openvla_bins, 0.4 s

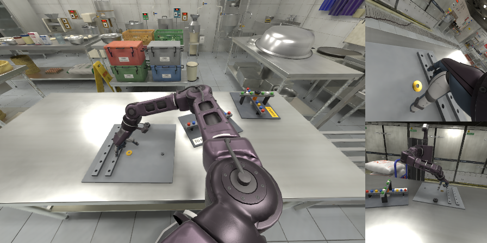R -259 130 573, 0 72 69, -79 43 -45, 60, tips 12 -10 103, 13 88 104, 5 36 65, -8 34 56, -18 33 50. Base. Head -52 44. Camera 532, 0 -72 -70

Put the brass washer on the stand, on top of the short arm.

128 129 130 128 128 128 172 129 134 128 128 121 128 128 129 127 128 128 128 128 128 128 128 128 128 128 128
